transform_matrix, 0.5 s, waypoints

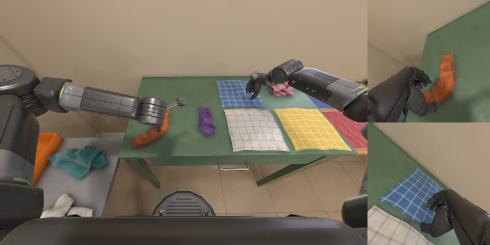R 614 -363 953, -1 0 -100, 100 4 -1, 38, tips 15 20 125, 21 74 125, 4 74 125, -13 74 122, -28 76 109. L 404 123 958, 0 0 -100, -86 -51 0, 48, tips 15 -16 124, 21 -78 126, 4 -79 125, -13 -79 122, -27 -81 109. Base. Head 0 52. Camera 76 -2 1413, 60 0 -80, 0 -100 0
right matrix: -0.042 0.999 -0.005 0.614 0.999 0.042 0.000 -0.363 0.000 -0.005 -1.000 0.953; gripper: 0.038; thumb: 0.015 0.020 0.125; index: 0.021 0.074 0.125; middle: 0.004 0.074 0.125; ring: -0.013 0.074 0.122; little: -0.028 0.076 0.109
left matrix: 0.513 -0.858 0.001 0.404 -0.858 -0.513 -0.004 0.123 0.004 0.001 -1.000 0.958; gripper: 0.048; thumb: 0.015 -0.016 0.124; index: 0.021 -0.078 0.126; middle: 0.004 -0.079 0.125; ring: -0.013 -0.079 0.122; little: -0.027 -0.081 0.109
base: 0.000 0.000 0.000
head: -0.001 0.907

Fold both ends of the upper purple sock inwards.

right matrix: -0.041 0.999 -0.005 0.614 0.999 0.041 0.000 -0.362 0.000 -0.005 -1.000 0.953; index: 0.021 0.073 0.126; middle: 0.005 0.073 0.125; ring: -0.013 0.074 0.121; little: -0.028 0.075 0.109
left matrix: 0.505 -0.863 -0.001 0.381 -0.863 -0.505 -0.003 0.206 0.003 0.002 -1.000 0.944; thumb: 0.015 -0.015 0.124; little: -0.027 -0.080 0.109
base: 0.000 0.000 -0.001
